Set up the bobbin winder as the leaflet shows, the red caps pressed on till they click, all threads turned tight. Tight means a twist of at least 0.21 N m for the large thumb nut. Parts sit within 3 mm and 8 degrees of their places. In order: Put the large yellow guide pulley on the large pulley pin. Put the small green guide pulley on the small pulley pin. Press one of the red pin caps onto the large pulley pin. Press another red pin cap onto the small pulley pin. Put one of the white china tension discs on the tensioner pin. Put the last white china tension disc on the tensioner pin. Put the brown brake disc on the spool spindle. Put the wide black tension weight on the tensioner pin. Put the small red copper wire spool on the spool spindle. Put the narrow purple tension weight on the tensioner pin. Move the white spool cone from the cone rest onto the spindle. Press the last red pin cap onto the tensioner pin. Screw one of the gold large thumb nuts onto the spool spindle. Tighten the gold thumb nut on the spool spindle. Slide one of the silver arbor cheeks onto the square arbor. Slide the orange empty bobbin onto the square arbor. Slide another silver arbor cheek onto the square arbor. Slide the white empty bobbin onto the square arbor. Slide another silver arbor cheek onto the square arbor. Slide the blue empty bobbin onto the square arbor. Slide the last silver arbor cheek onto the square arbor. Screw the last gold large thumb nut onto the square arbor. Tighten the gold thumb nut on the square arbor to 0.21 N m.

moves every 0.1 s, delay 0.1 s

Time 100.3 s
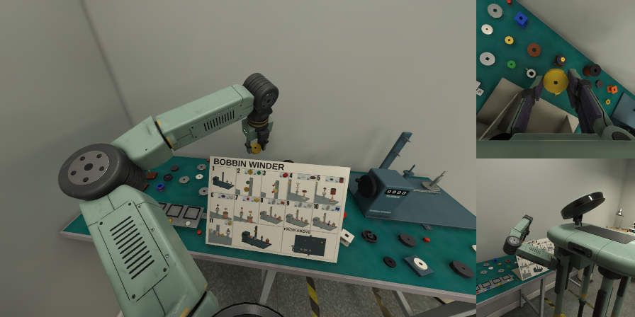C535 R519581377505588546589475539042e443551306

R556496494510499501500e535501528
R557497495510500501500e538496525
R556497496510501501500e540492521
R557497497511501501500e544501524
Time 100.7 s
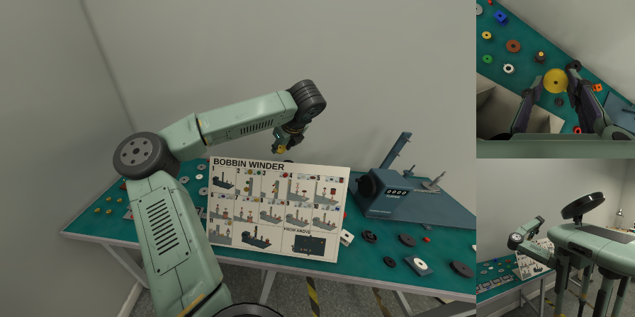C535 R543579374502581558589472536042e459549316

R556497498511501500500e545505523
R558498498511502500500
R557497498511502500500
R557496498512503500500e549500512
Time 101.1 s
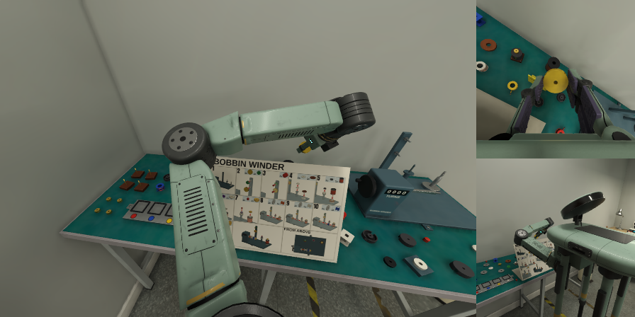C535 R566578373502572570590468530042e478548324

R557497499512503500500e551509513
R557499499512503501500e552508509
R556500499513502501500e552501502
R557500499514503501500
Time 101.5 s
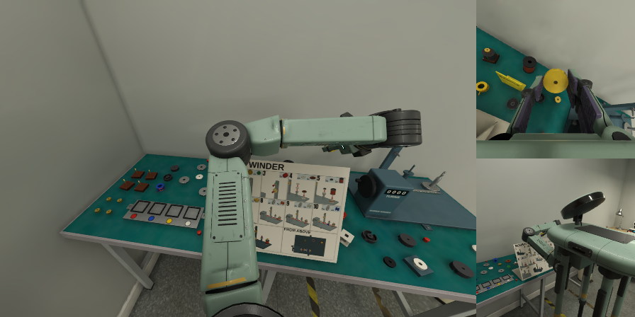C535 R587578373504561579591465523042e495551327

R558500499515504502500
R557501499515504503500
R557502498516504503500
R557504499516504503500
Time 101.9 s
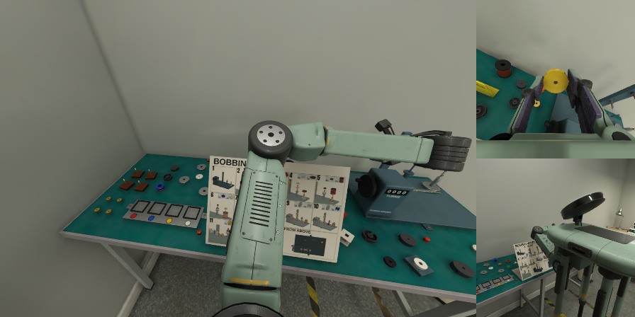C535 R611577372506544590593464512042e517551325

R557505499516504503500
R557505499517504504500e552510480
R557504498517505504500e551511477
R555504498517505504500e548515475
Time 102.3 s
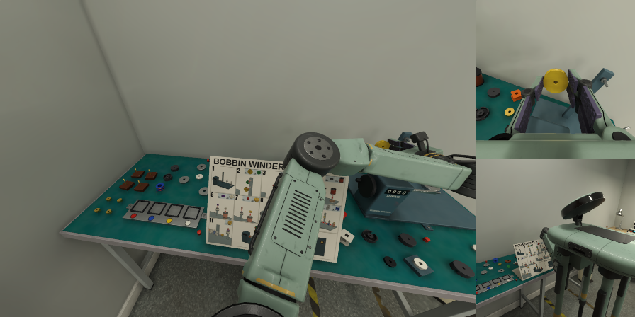C535 R637579371509520598595468498042e545556316

R550505499515504504500
R538504500512503503500e534516478
R525503500508503502500e522507483
R511500501e510500491
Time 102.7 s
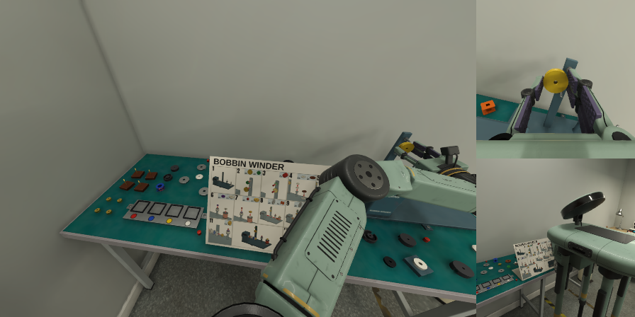C535 R656581370513501599596474488042e560563307

R503500502
hold
hold
R501508501
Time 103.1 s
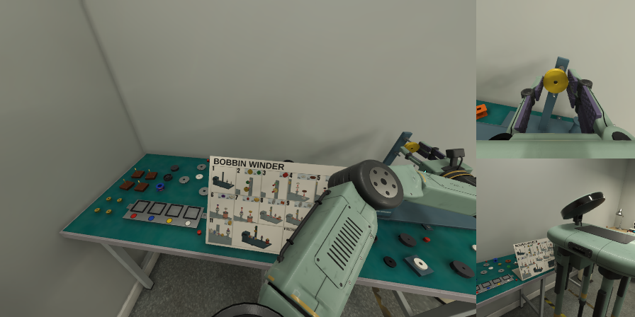C535 R658581371515499599596474486042e561562306

R503516502
R504523502
R505524502
R505525503
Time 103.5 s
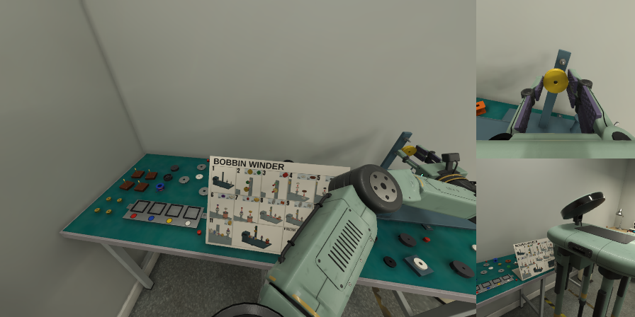C535 R659587371514499599596474486042e563567305

R505522505
R503514507
R502505507
R501500508
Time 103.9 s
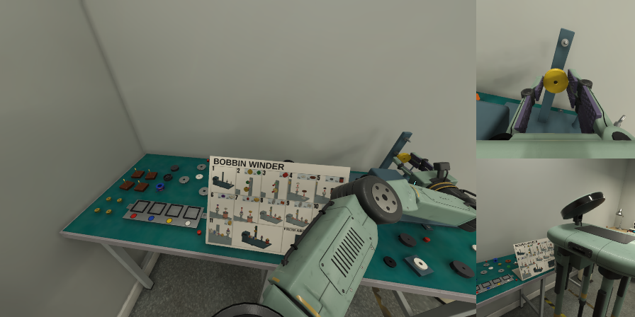C535 R661595373514499599596474486042e565572304

R501500508
R501500509
R501500510
R501500513
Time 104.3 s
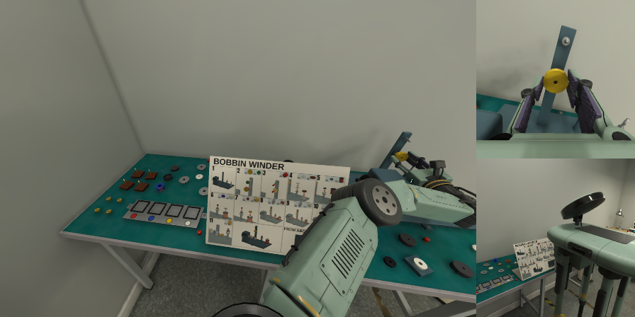C535 R661595376514499599596474486042e565573304

R501500513
R500500509
hold
R499500502
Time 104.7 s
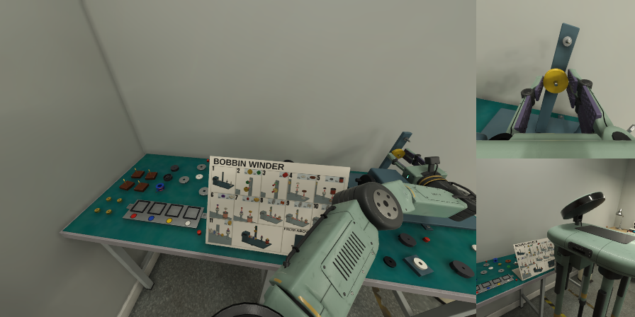C535 R662595381515499599596474486042e566575303

hold
R500500500500500500500
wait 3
R500500501500500500513
hold
R500500500
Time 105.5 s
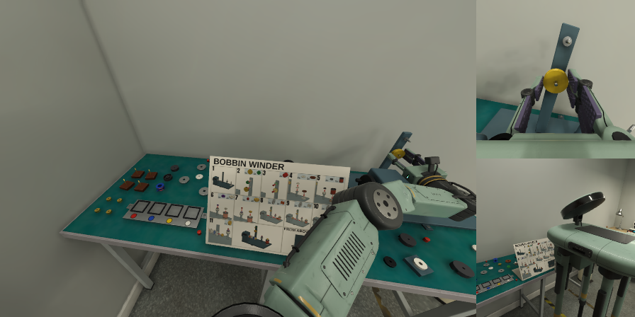C535 R662595381515499599596474486044e566575303

R500500499
R500500499
R499500493
R498500485499499500487e501487497
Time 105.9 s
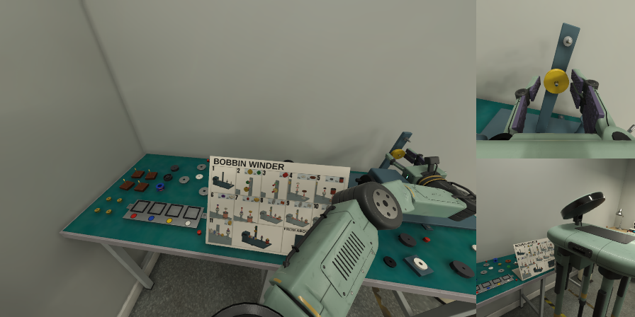C535 R662595381515499599596474486055e566575303

R495494474498498500500
R493486468496497501500
R491472476492495502500
R489458488488493503500
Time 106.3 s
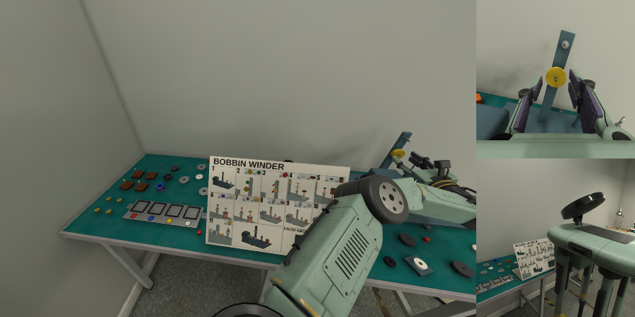C535 R660591370512503599596475489042e565565303

R483453494484492503500
R477459492482494503500
R467472486482496503500
R459485480482497503500
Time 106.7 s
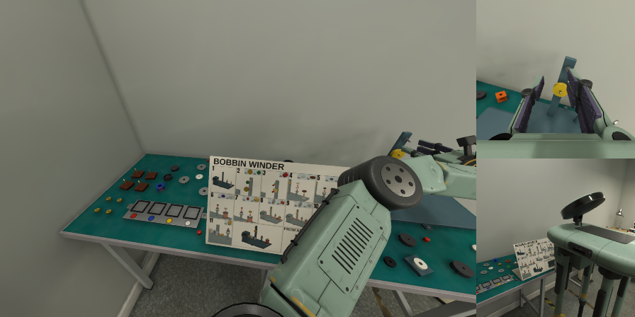C535 R652574366503526597598478503042e558552304

R453494476481498503500e457480524
R452499476482500502500
R451501476482500501500
R450501475482499501500
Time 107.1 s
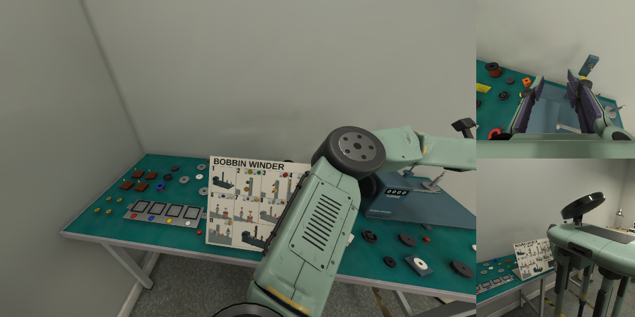C535 R633571356501549587598483508042e540544313

R453501475482499502500
R457502478484499502500
R466502483487499502500
R476501488491499501500
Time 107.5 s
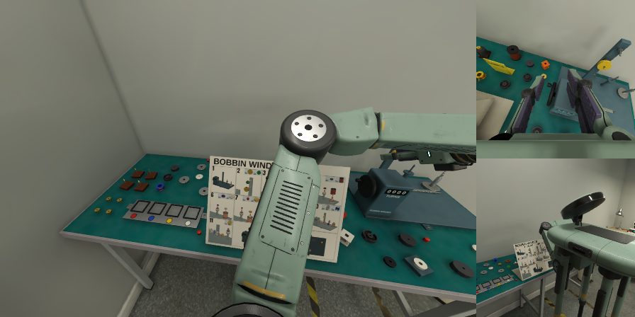C535 R614571346500568573598487512042e525541318

R487501494495499501500
hold
hold
hold
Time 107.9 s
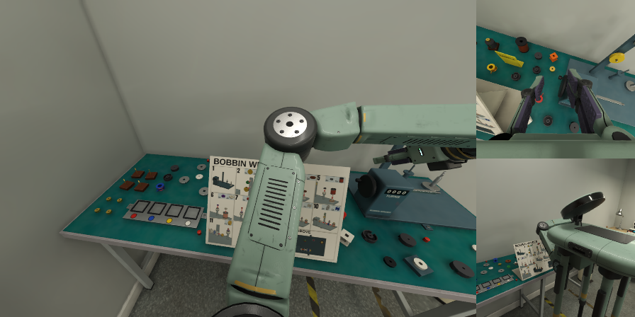C535 R610571344499572569599489513042e522541319

hold
B505504500
B516511500
B530520499
